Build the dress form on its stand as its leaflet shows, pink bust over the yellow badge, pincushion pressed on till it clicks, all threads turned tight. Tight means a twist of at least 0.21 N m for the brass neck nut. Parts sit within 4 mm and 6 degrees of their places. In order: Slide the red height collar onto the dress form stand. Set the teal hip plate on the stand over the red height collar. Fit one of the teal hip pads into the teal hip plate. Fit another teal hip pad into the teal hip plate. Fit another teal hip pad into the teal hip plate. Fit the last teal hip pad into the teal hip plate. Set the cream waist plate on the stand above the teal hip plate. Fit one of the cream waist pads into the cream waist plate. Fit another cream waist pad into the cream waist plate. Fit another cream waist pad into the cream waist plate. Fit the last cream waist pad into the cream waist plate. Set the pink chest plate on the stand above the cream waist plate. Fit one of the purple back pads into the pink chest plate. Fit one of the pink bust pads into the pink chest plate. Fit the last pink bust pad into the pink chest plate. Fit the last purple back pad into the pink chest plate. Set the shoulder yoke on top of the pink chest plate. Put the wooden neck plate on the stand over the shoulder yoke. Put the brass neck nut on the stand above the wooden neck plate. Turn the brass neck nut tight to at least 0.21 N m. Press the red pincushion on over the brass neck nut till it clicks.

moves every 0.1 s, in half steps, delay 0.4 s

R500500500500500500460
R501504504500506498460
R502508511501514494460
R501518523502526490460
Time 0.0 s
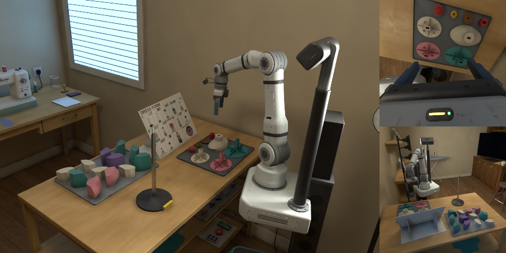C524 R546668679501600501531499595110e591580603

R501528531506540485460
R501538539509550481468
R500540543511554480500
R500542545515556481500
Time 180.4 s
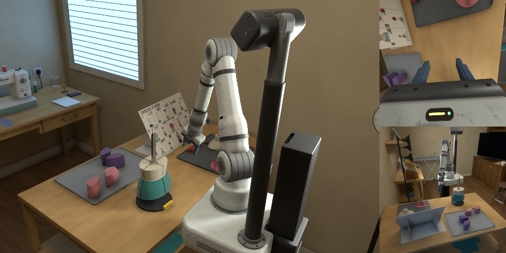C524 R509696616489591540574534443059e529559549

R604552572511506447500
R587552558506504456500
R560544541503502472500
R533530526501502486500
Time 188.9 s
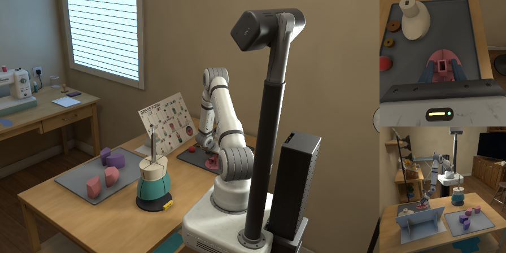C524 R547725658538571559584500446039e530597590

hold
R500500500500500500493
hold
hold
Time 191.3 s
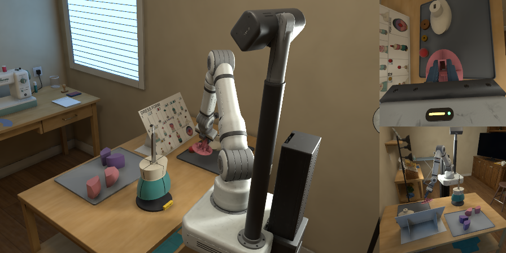C524 R528700653508580560581530450016e532575573

R457440389468500515500
R460450385466500506500
R457450381465498500500
R452450373467496492500
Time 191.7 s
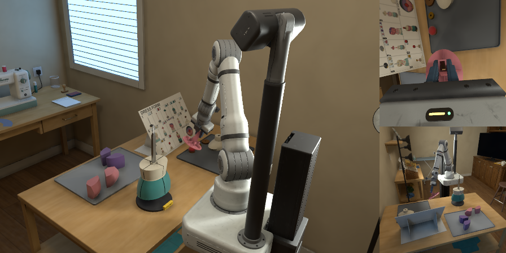C524 R517685637487587547573541445016e535562556

R453452371469494484500
R452452373473492477500
R454448376478490470500
R456446383488488464500
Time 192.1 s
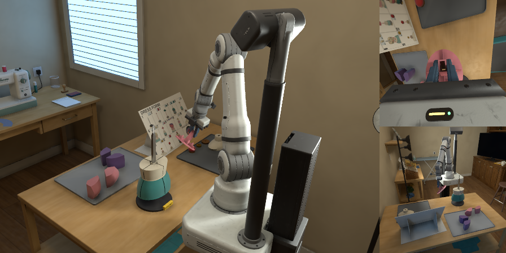C524 R507673610485596524573527437016e536552533

R459442389495486460500
R466436401505488460500
R473428413516490461500
R479420423527492465500
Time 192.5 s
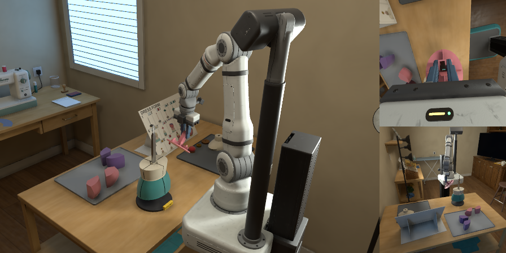C524 R499664588501599510579506438016e536549521

R483412432537492468500
R485406443545494476500
R485400451549496483500
R476410470545498490500
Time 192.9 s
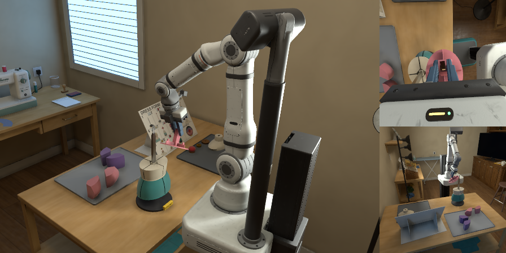C524 R493651569527595518582488444016e539548510

R459430492538500495500
R442458517525500498500
R433482538
R437498549
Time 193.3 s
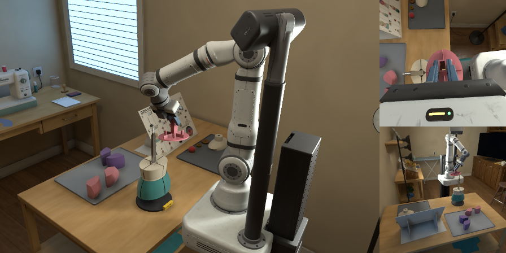C524 R490632558538579547583493444016e547547504

R440506554
R445508549
R456508539
R473506526
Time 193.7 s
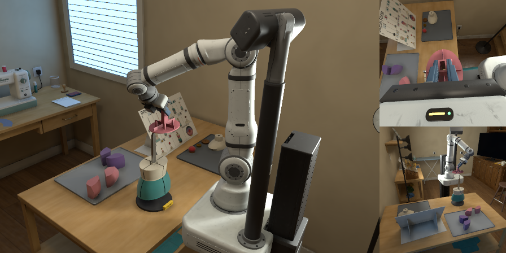C524 R477624563540571558582500443016e537548507

R489502512
hold
hold
hold
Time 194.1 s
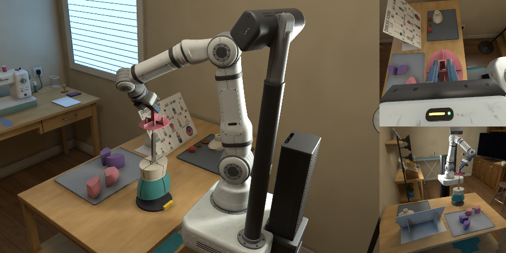C524 R468626571540571558582500443016e528549510

R500508500502500500500
R500516500
R500522500
R500524500
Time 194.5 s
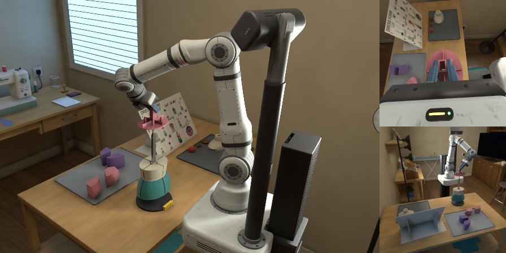C524 R468626572539571558583500444016e526549511

R500526500
R500530500
R500532500
R500532500
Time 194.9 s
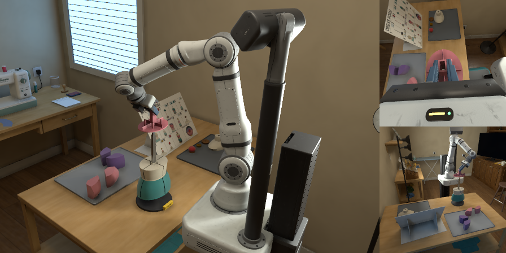C524 R468629572539571559583501444016e525550511

R500532500
R500534500
R500538500
R500548500
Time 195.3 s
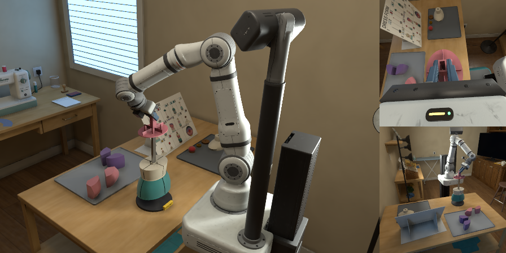C524 R468636572539571559583501444016e523550512

R500566500
R500582500
R500592500
R500592500
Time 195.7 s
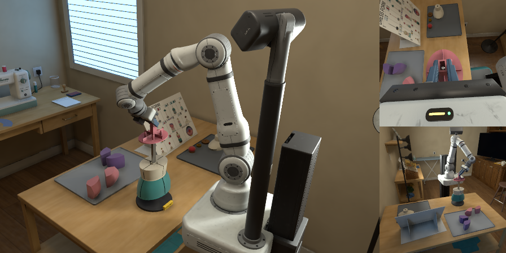C524 R468643572539571559583501444016e519551513

R500580500
R500566500
R500546500
R500530500
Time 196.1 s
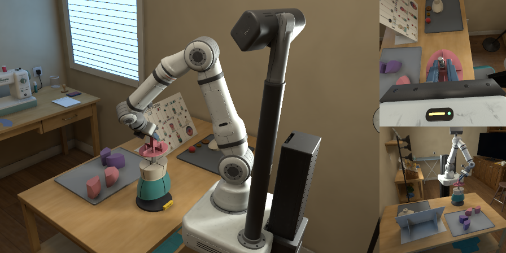C524 R467660572539571559583501444016e510554516

R500514500
hold
hold
hold
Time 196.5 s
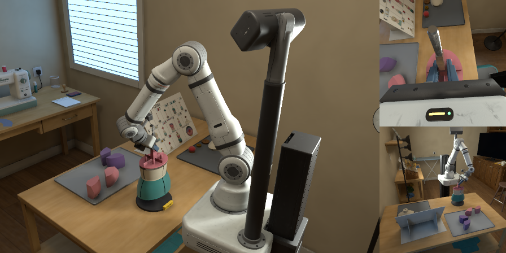C524 R467672572539571559583501444016e501559519

R500500500500500500540
R500500500500500498540
R500500500500500500540
R500500500500500500540
R500498500500500500540
R500498498500500500540
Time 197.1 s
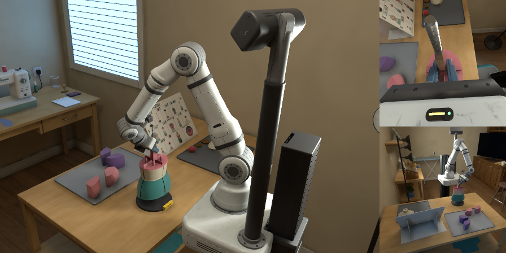C524 R467673572539571559583501444016e499560520

R500500498500500500540
R502500500500500500540
R500500500500500500540
R500500500500500500538
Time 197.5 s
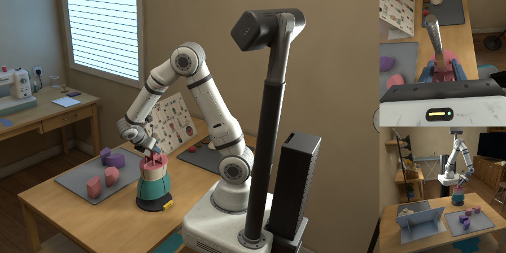C524 R467673572539571559583500444045e499560520

hold
hold
hold
hold
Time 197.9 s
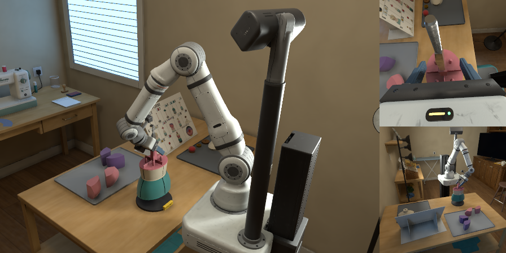C524 R467673572539571559583500444081e499560520

hold
hold
R495490495
R486476482
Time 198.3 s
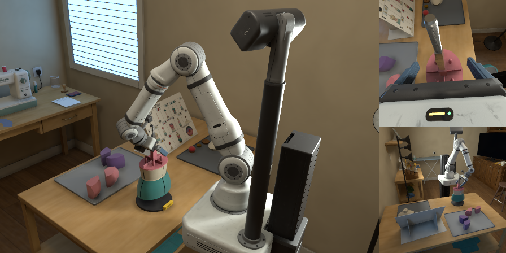C524 R467674572539571559583500444110e499560520

R477466474498502501500
R474468473495508503500
R472484487488520507500
R468508505481530512500
R463526524475538519500
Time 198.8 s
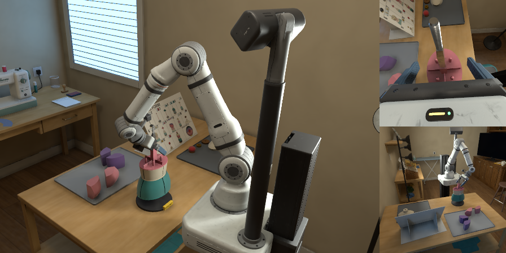C524 R465670569539571558583501444110e501559518

R456534537472544524500
R450532546471548528500
R444528552470548532500
R439526559471544534500
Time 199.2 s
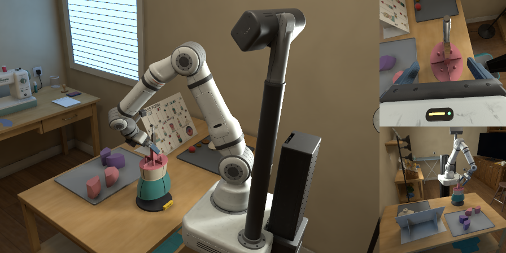C524 R460669568543578545573499432110e500559519

R433524566472542539500
R427526573476542541500
R420528577477540544500
R417532581481538547500
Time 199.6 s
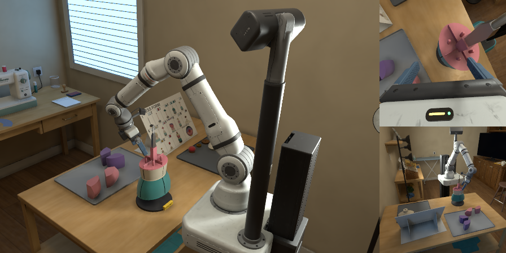C524 R449675578535593514548495412110e494565531

R413534582482538549500
R413540588486540550500
R414544595490540549500
R417552599495542548500
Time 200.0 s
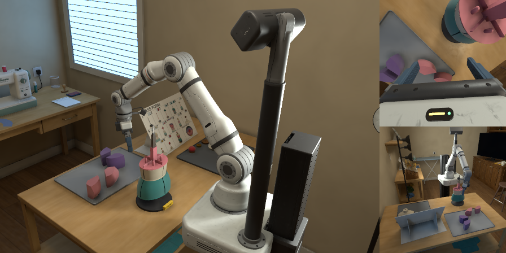C524 R434681592508599490523489403110e491574546

R422558603497544547500
R435566608500548543500
R451570618503552540500
R466572615502552533500
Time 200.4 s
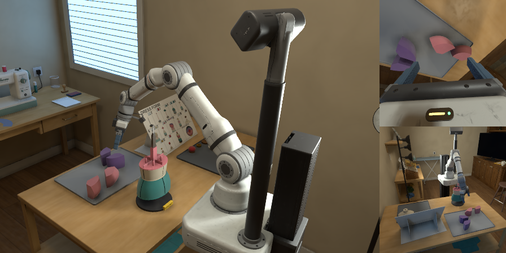C524 R417689611471594484501483401110e489585561

R479572606504546526500
R481564580504534517500
R481552547502520511500
R481532518501510504500
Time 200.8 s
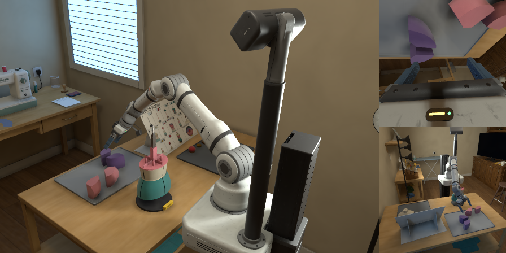C524 R404702633443582498473479406110e488601573

R491516504
R496502499
hold
hold
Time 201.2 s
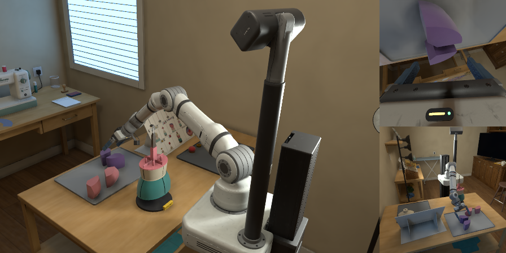C524 R400714648435575511457476413110e486618580

R488512499
R477526503
R468538505
R466540506
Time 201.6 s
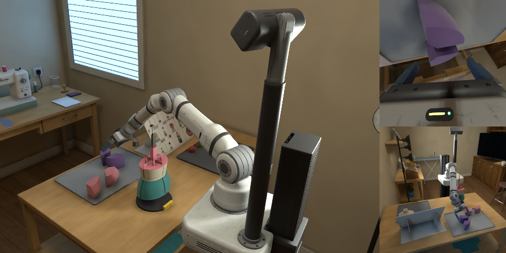C524 R400715648435575512456476413110e485619580

R470534505
R476528505
R485516503
hold
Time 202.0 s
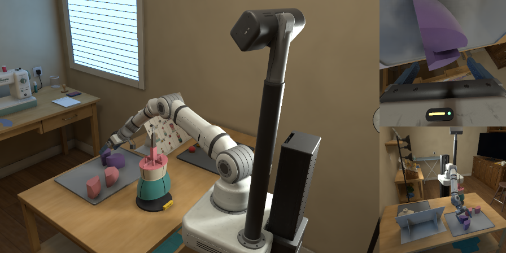C524 R395720649435575512456476413110e483625581

hold
hold
hold
R500498500500500500493
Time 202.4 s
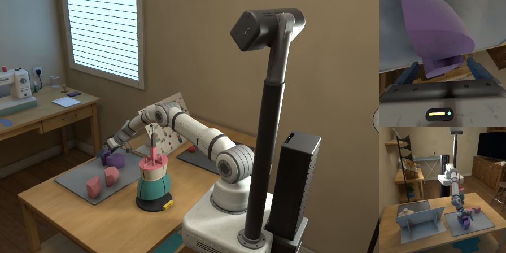C524 R390725649435575512456476413110e480635581

hold
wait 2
R500500500500500500493
hold
R500500500500500500493
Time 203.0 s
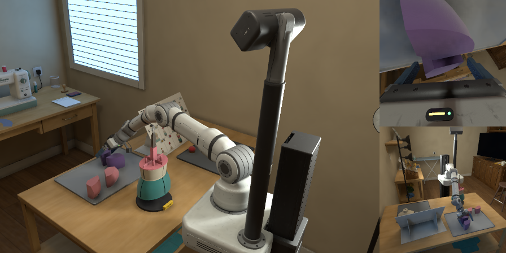C524 R390725649435575512456476413108e480635581

hold
R502500500500500500493
hold
R502500500500500500493
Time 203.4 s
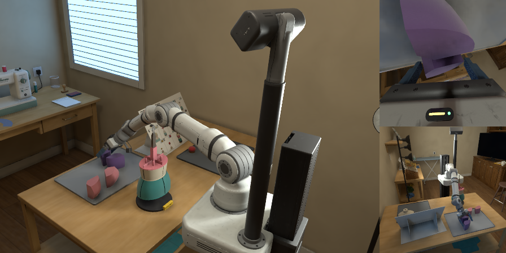C524 R390725650435575512456476413092e480635581

hold
hold
hold
hold
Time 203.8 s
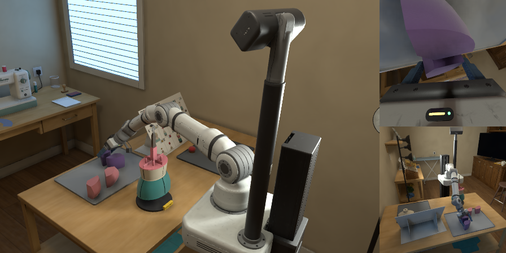C524 R391725650435575512456476413088e480635581

hold
R500496500
R500478500
R500454500
R503422497500496500500
R510404492502490500500
R530398478503474497500
R554410462503458495500
R578438449504444493500
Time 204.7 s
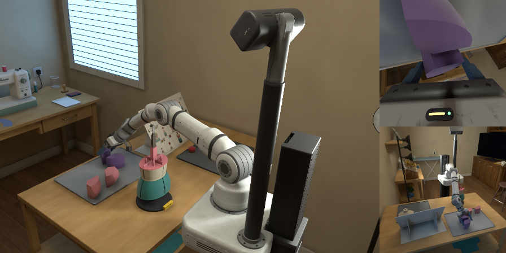C524 R391721650435575512456476413088e481632580

R594472442502438492500
R604504436498436493500
R608522433495438497500
R606538435493440502500
